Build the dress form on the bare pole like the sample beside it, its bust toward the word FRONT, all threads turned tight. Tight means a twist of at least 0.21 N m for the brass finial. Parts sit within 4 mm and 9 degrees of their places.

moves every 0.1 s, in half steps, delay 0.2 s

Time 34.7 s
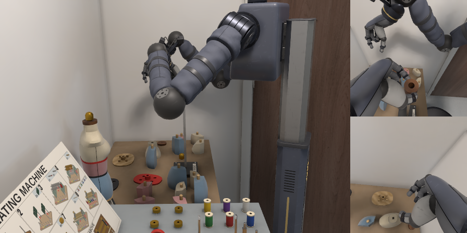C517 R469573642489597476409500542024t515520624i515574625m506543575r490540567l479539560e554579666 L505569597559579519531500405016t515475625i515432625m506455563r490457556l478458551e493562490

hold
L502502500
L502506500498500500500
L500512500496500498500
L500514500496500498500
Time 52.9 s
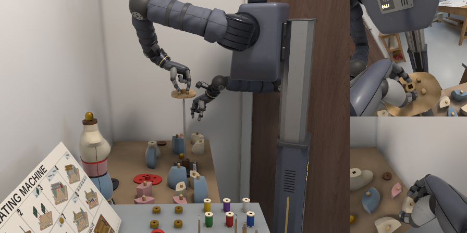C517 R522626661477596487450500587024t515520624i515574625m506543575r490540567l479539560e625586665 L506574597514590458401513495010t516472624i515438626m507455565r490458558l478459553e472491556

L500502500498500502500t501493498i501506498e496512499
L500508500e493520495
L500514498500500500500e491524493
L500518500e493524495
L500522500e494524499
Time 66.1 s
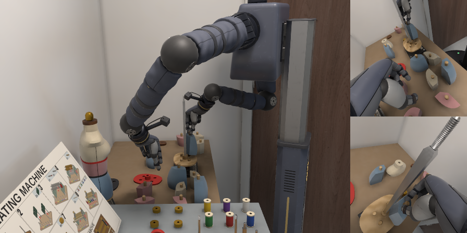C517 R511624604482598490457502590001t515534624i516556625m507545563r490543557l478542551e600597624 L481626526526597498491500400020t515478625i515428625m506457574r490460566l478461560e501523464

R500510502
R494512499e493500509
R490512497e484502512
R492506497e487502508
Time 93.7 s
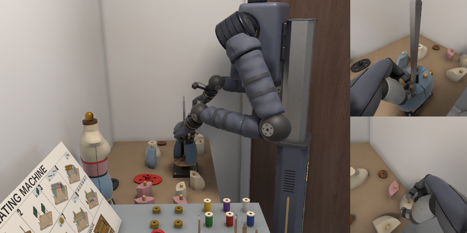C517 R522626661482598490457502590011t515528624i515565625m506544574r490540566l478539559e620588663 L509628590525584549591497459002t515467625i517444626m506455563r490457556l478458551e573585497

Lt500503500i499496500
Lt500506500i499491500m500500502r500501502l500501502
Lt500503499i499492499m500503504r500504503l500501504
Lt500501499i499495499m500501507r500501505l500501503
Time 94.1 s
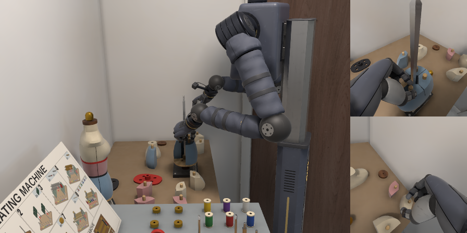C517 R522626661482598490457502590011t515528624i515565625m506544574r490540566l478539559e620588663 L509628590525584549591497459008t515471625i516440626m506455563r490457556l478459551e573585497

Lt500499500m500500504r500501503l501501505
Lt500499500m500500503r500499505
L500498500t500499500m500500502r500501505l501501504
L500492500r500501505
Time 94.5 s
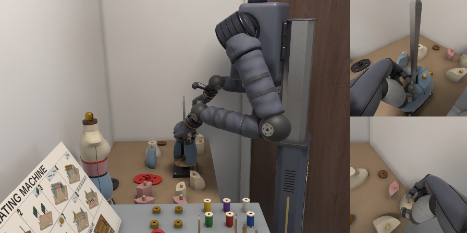C517 R522626661482598490457502590011t515528624i515565625m506544574r490540566l478539559e620588663 L509628590525584549591497459011t515472625i515434625m506457569r490459561l478460557e573585497

L500484500m500500502r500500502
L500478498m500500502r500500501l500500501
L500482498m500500502
L500492500m500500502
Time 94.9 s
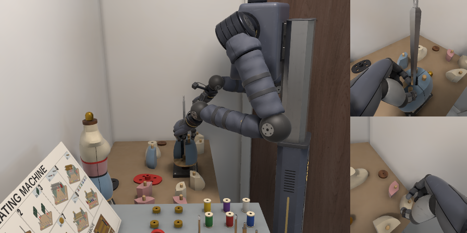C517 R522626661482598490457502590011t515528624i515565625m506544574r490540566l478539559e620588663 L509624590525584549591497459010t515472624i515434625m506457571r490460565l479461559e573585497

Lm500500502
Lm500499502
hold
L494490497500502500500
L483476492
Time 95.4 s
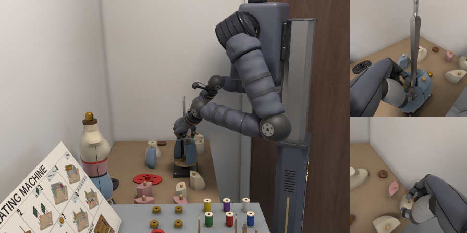C517 R522626661482598490457502590011t515528624i515565625m506544574r490540566l478539559e620588663 L509623590525584549591497459011t515472624i515434625m507457574r490460566l478461560e573585497

L466474496500508500500t500502500i500498500
L450484512500520500500
L436498526500528502500
L427508537500532502500
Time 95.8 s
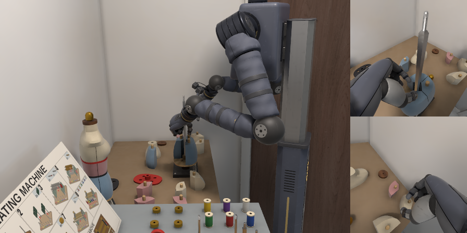C517 R523626661482598490457502590011t515528624i515565625m506544574r490540566l478539559e620588663 L503619590528584547588497452013t515473624i515433625m507457574r490460566l478461560e561587495

L424512543502534500500
L426512543502534500500
L426512543502534502500e389500546
L426512543502536502500e398496557
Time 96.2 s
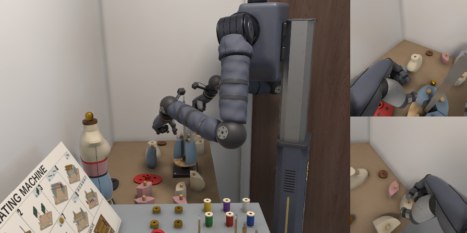C517 R522626661482598490457502590011t515528624i515565625m506544574r490540566l478539559e620588663 L487621599539584538573498432014t515473624i515433625m506456574r490460566l478461560e533590499

L428512545502536500500
L428516545502534500500
L434520542502530502500
L445522537502528502500
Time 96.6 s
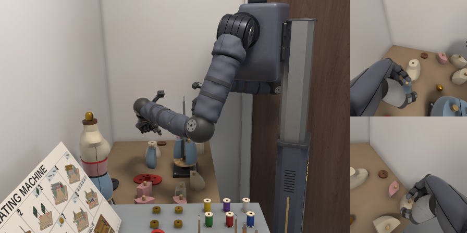C517 R522626661482598490457502590011t515528624i515565625m506544574r490540566l478539559e620588663 L471625608548584528552499414014t515473624i515433625m506456574r490460566l478461560e511587514

L464524528500522502500
L484524518500516502500
L495520507500510500500
L500510502
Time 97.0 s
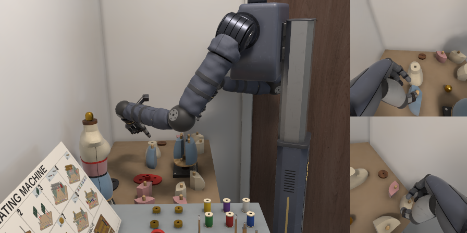C517 R522626661482598490457502590011t515528624i515565625m506544574r490540566l478539559e620588663 L463630614551584519536500407014t515473624i515433625m506456574r490460566l478461560e501584527

hold
hold
hold
L506520501
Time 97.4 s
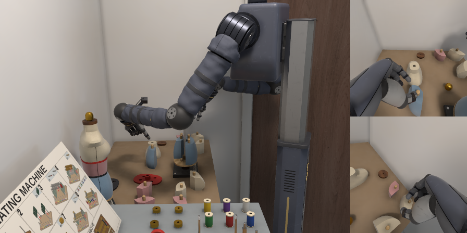C517 R522626661482598490457502590011t515528624i515565625m506544574r490540566l478539559e620588663 L463631615552584519534500406014t515473624i515433625m506456574r490460566l478461560e501583528

L514538504t500499500
L519548507t500495499i500504499m500500499l501500499
L517546506t500498500i500502500m499500500l501500500
L514536504t500496499i500503499
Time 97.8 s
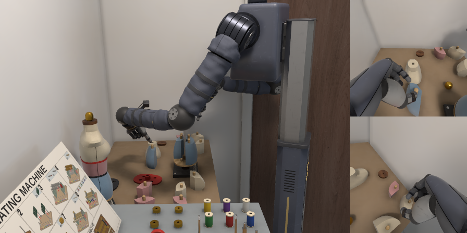C517 R522626661482598490457502590011t515528624i515565625m506544574r490540566l478539559e620588663 L465638615552584518534500406012t515472624i515433625m507456574r490460566l479461560e503585530

L508524503t501493499i501506499m500500497r500500497l500500498
L504512501t500499500i500501500m501500500r500500501l499500500
Lt500497499i500503499m500500499r500500499l500500499
L500500500t499506501i499496501m500500502r500500502l500500501
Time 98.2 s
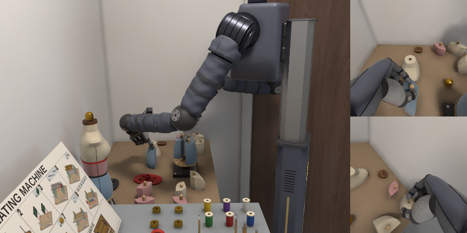C517 R522626661482598490457502590011t515528624i515565625m506544574r490540566l478539559e620588663 L467643616552584519534500406004t516467623i516438624m506457572r490460564l479461558e504586532

Lt500499501i500501501
hold
Lt500496500i500504500
Lt500495500i501505500
Lt499495500i500505500
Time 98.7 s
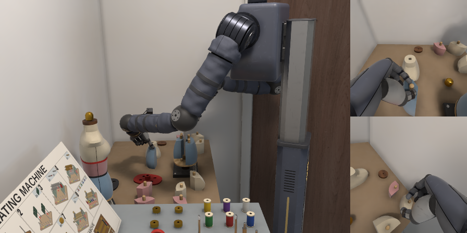C517 R522626661482598490457502590011t515528624i515565625m506544574r490540566l478539559e620588663 L467644616552584519534500406004t515467624i516438625m506457574r490460566l478461559e504586532

Lt500496500i501505500
Lt500498499i500503499
Lt501494497i501506497m500500498r500500498l501500499
Lt501492497i501508497m500500497r500500497l501500497
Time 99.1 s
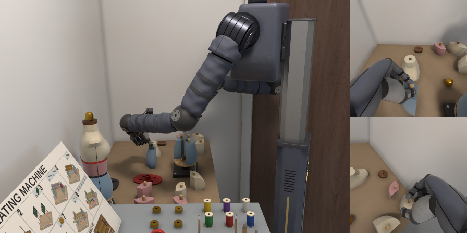C517 R522626661482598490457502590011t515528624i515565625m506544574r490540566l478539559e620588663 L467643616552584519534500406001t515465625i516441626m506457574r490460566l478461559e504586532

hold
Lt501492498m500500497r500500497
Lm500500497r500500497l501500498
Lm500500497l501500498
L500496500m500500497r500500497l500500498
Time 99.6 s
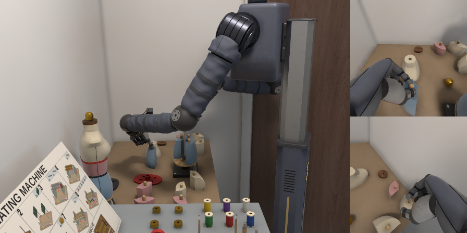C517 R522626661482598490457502590011t515528624i515565625m506544574r490540566l478539559e620588663 L467644616552584519534500406000t515464624i516442625m506456570r490460562l479461556e504586532

L502478498m500500497r500500497l500500498
L505458493
L517444474500496500500m500500497r500499498l500499498
L530440455500494500500
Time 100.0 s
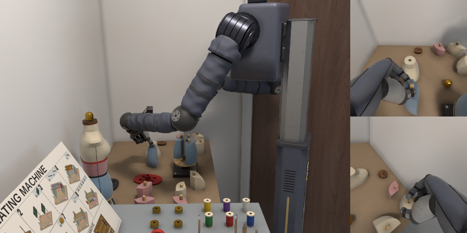C517 R522626661482598490457502590011t515528624i515565625m506544574r490540566l478539559e620588663 L468639616551584518534500406000t515464624i516442625m507456567r490460559l479461553e505586529

L542450437500492500500
L552460428500490500500m500499498r499499499l500499499
L556466427500490498500
L558470429502492498500
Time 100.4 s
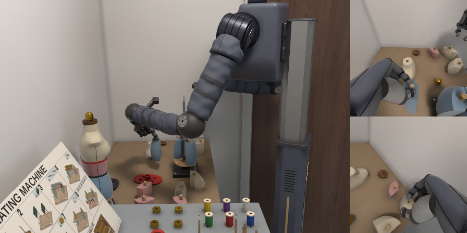C517 R522626661482598490457502590011t515528624i515565625m506544574r490540566l478539559e620588663 L476628603549584522540500409000t515464624i516442625m507456564r490459558l479459552e512587510

L559474435500492500500r500499499l500499499
L562478445500492500500
L559486467
L554496489r500499499
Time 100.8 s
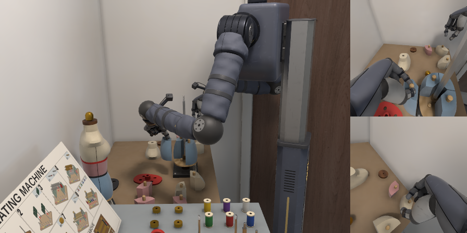C517 R522626661482598490457502590011t515528624i515565625m506544574r490540566l478539559e620588663 L489622589547584525547500412001t515464624i516442625m507455563r490458556l478458551e524584492

L538504505
L523508513
R500500500 L511504511
hold
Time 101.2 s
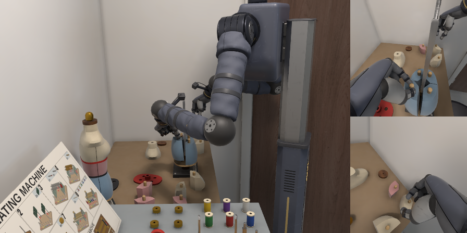C517 R522626661482598490457502590011t515528624i515565625m506544574r490540566l478539559e620588663 L498622589548584526547500412001t515464624i516442625m507455563r490457556l478458551e530583489

hold
L500500498
hold
L504506501
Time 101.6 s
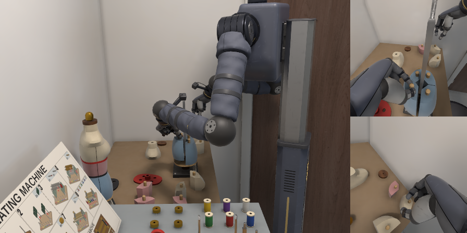C517 R522626661482598490457502590011t515528624i515565625m506544574r490540566l478539559e620588663 L498623589548584526547500412001t515464624i516442625m507455563r490457556l478458551e530584489

L506510501502498500500
L504508499
hold
hold
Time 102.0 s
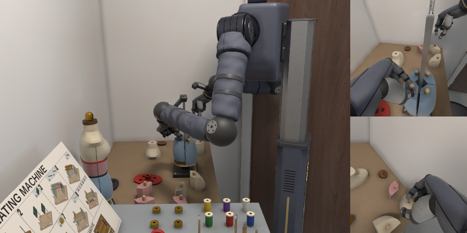C517 R522626661482598490457502590011t515528624i515565625m506544574r490540566l478539559e620588663 L499624589548584527548501412001t515464624i516442625m507455563r490457556l478458551e531584489

hold
L502500500500496500500
L504502501500492500500
L504504501500494500500
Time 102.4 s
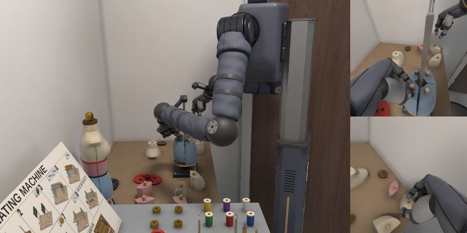C517 R522626661482598490457502590011t515528624i515565625m506544574r490540566l478539559e620588663 L499624589547584527549501413001t515464624i516442625m507455563r490457556l478458551e532584488

L502508500
L500512500
L500512500
L504512501
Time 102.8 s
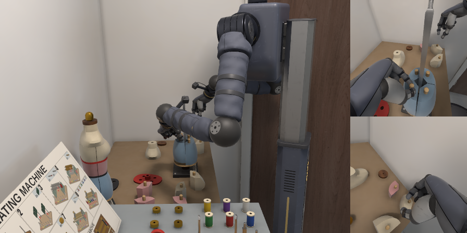C517 R522626661482598490457502590011t515528624i515565625m506544574r490540566l478539559e620588663 L500626589546584528551501414001t515464624i516442625m507455563r490457556l478458551e533584489

L506510501
L504506501
hold
hold
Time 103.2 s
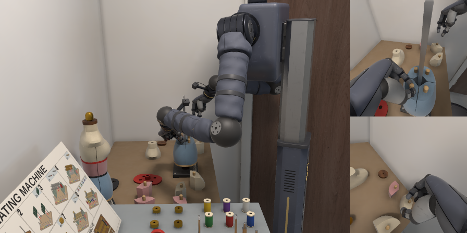C517 R522626661482598490457502590011t515528624i515565625m506544574r490540566l478539559e620588663 L500628589547584529551501414001t515464624i516442625m507455563r490457556l478458551e534584489

Lt501494498i501506498
Lt500498499i500502499
Lt500501500i500499500
Lt500502500i500498500
Lt500503500i500497500
Lt500505500i499496500
Li499496500m500502503r500500503l500502504
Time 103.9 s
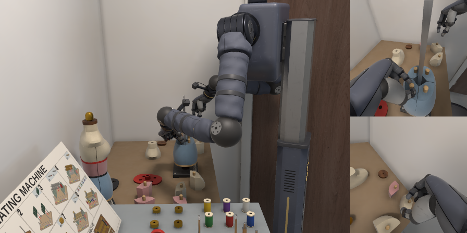C517 R522626661482598490457502590011t515528624i515565625m506544574r490540566l478539559e620588663 L500628589547584528551501414004t515466624i516439625m507455563r490457556l478458551e534584489

Lm500502505r500501504l500501503
L500498500t500502500m500501508r500502507l501502506
L500494500r500501504
L500488500m500500504r500500504l500500503
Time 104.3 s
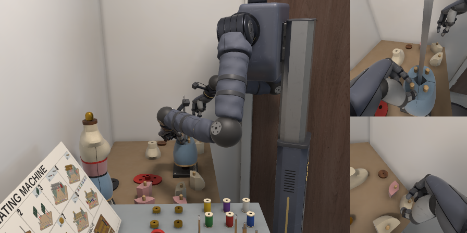C517 R522626661482598490457502590011t515528624i515565625m506544574r490540566l478539559e620588663 L500628589547584528551501414009t515470624i515435625m507457568r490459560l478460554e534584489

L500482500m499500502r500500502l500500502
L500478500m499500502r500500502l500500502
L500486500m500500502r500500502l501501502
Lr500500502
